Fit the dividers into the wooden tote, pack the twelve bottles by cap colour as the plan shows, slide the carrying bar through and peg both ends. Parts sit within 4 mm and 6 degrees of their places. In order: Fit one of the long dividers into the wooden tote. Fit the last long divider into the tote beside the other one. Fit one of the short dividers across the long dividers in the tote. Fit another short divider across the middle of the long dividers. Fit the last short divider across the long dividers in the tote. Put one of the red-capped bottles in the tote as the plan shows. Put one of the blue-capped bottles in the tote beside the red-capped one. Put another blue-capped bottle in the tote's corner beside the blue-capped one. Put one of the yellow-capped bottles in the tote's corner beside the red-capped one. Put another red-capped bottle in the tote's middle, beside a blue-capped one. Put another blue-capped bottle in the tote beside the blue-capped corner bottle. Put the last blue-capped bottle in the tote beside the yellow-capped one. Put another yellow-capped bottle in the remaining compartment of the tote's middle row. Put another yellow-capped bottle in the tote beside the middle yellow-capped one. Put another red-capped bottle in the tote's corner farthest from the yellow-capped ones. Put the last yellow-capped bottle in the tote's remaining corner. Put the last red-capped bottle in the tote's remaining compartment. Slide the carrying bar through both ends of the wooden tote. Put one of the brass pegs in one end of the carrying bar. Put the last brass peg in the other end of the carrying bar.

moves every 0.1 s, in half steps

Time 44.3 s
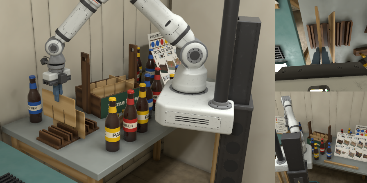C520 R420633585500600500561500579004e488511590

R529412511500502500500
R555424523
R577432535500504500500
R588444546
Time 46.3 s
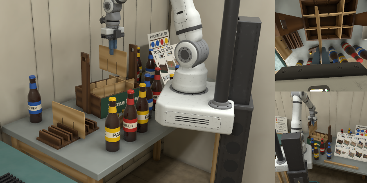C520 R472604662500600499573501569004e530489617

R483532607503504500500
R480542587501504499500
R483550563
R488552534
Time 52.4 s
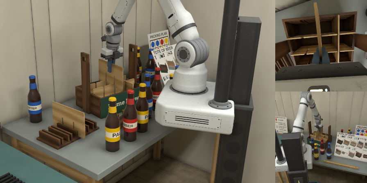C520 R468634682492599510575500566004e514503636

R501534499
R500538500
R500546500
R500554500
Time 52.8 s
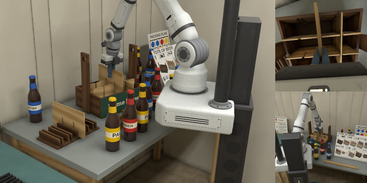C520 R468640682492599510575500566004e510507640

R500558500
R500558500
R500554500
R500548500
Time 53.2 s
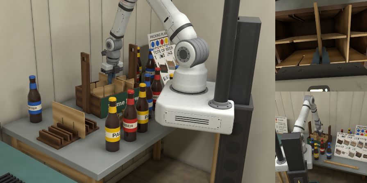C520 R468652682492599510575500566004e505514645

R500538500
R500528500
R501516499
hold
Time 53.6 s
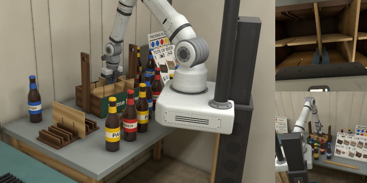C520 R468659682492599509575500566004e502518648

hold
R503510497501500501520
hold
hold
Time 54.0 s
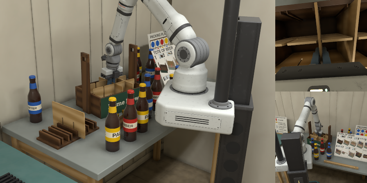C520 R468659682492599509575500566008e502518648

R501508499
hold
hold
R500496500
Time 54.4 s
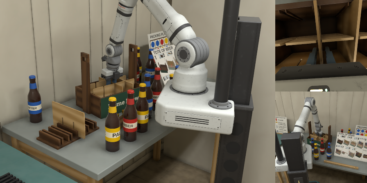C520 R468660682492599510575500566024e502518648

R500480500
R500458500
R500438500
R501428499
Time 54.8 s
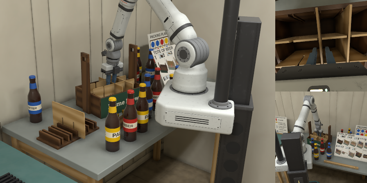C520 R468651682491599510575500566024e505513645

R500432492500498500500
R502442479
R504450452499498499500
R504452428497496497500
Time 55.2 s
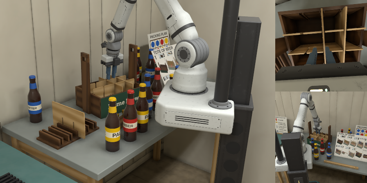C520 R468639675492599509574500567024e511505637

R500456407497496497500
R496460399497494497503
R492466395497494497500
R485468393496494496500
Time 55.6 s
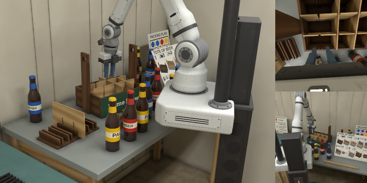C520 R467631654493599508571499570027e515497623

R479470393494494497500
R473470396494494497500
R469472397494494497500
R465474396496494496500
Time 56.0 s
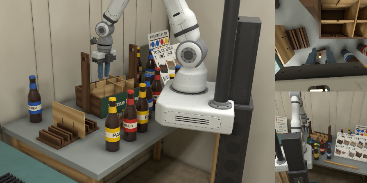C520 R462625633496600505568499573027e517493612

R458476397496492496500
R453478398
R449480402496494498500
R445482404494494497500
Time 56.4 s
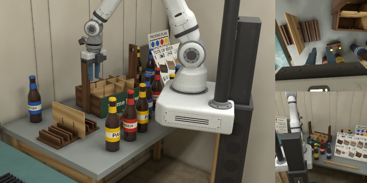C520 R454621615497600504565499576027e515492602

R438484408494494497500
R432488410496494498500
R434492419496494498500
R441500432
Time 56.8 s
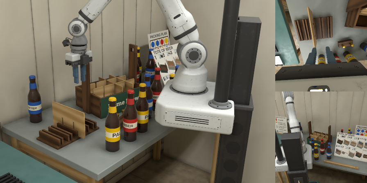C520 R439618595500600501561500579027e508496596

R453508453499498499500
R467514471499498499500
R483512485
hold
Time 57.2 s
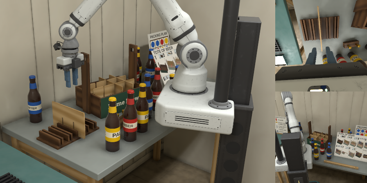C520 R433621590501600500561499580027e502500593

hold
hold
hold
R488516508
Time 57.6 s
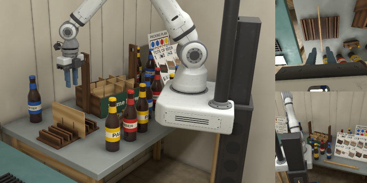C520 R433621590500600500561500580027e502500593

R480534516
R471562522
R470580523500502500500
R478588518
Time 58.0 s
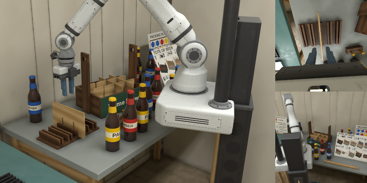C520 R427634594501600500561500579027e493507594

R490586510
R497578503
R500568500
R500556500
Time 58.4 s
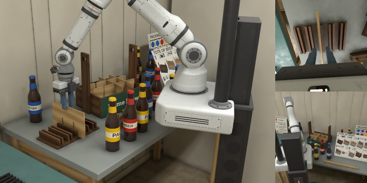C520 R427650595501600500561500579027e483516595

R501544501
R500524500
R500508500
hold
R500500500500500500473
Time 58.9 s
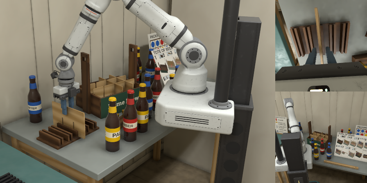C520 R427654595500600500561500579027e480520595

hold
hold
hold
hold
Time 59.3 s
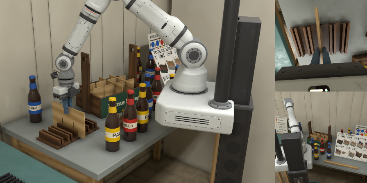C520 R427654595500600500561500579005e480520595

hold
hold
hold
R503478500
R500454500
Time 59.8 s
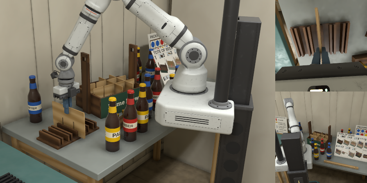C520 R427653595501600500561500579004e480519595

R500430500
R500418500
R501404501
R501392504500502500500
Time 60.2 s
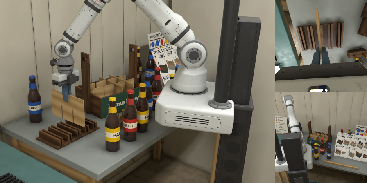C520 R427637595500600500561500579004e489510595

R505384511
R507382519500504500500
R510386529
R513390537500504500500
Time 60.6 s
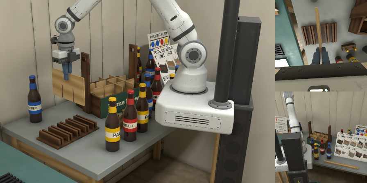C520 R428616598500600500563500578004e503499596

R517394547501506499500
R521398557501506499500
R524406566500504500500
R526414574500504500500
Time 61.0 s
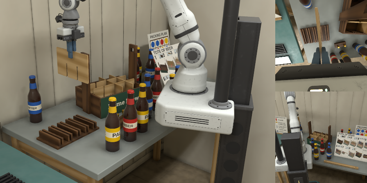C520 R432592610500600500566500575004e515492600

R529420583500506500500
R531428589501506499500
R534438594501506499500
R535446599500506500500
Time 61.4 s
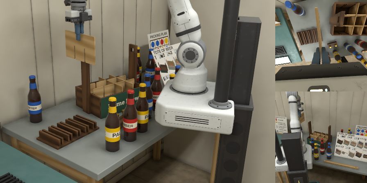C520 R439577628500600500569500573004e524489604

R537458603500506500500
R538470607501506499500
R539488609501504499500
R539510609500504500500
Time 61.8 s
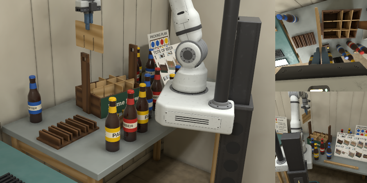C520 R447571649500600500571500570004e527489610

R537538600500504500500
R531564586501506499500
R524590563
R516606543501504499500
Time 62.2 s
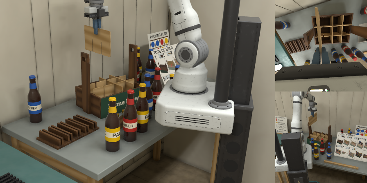C520 R453580666500600499573500568004e524491618

R509614524
R504616510501502501500
R501610501
R501598499
